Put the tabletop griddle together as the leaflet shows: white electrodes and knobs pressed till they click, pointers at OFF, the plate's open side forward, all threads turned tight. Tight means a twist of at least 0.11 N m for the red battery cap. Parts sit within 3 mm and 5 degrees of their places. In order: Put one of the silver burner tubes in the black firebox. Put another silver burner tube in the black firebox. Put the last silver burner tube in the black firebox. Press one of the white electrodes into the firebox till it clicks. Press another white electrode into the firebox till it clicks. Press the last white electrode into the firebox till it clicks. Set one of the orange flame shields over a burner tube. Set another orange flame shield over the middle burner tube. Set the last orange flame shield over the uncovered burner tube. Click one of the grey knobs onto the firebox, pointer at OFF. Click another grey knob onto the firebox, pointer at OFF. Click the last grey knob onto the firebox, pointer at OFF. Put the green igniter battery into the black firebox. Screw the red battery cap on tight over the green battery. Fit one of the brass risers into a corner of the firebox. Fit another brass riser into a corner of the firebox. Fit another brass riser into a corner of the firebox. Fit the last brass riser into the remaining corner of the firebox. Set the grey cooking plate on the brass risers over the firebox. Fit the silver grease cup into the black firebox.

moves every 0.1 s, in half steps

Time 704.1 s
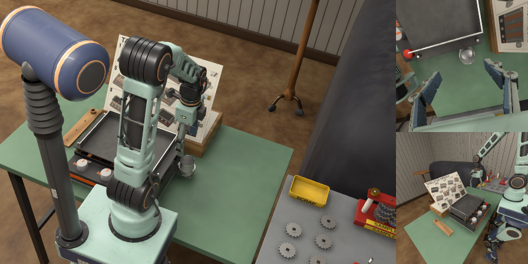C545 R509759502500600501540500591100e481637440

R489420475
R493444482
R497466490
R499484496
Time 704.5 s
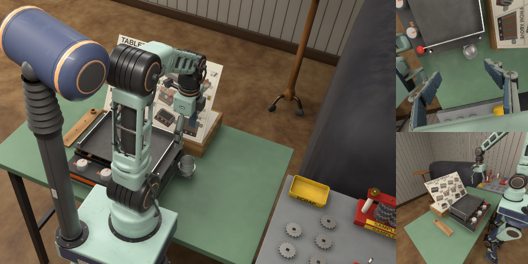C545 R508748499499600500541500591100e476636430

hold
hold
hold
hold
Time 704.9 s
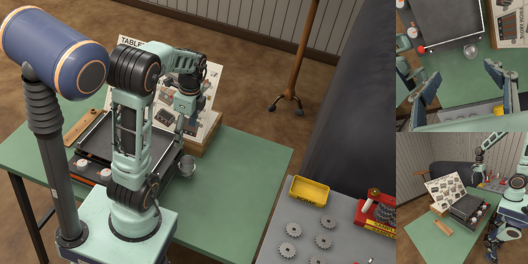C545 R508748499499600500541500591100e476636429

hold
hold
hold
hold
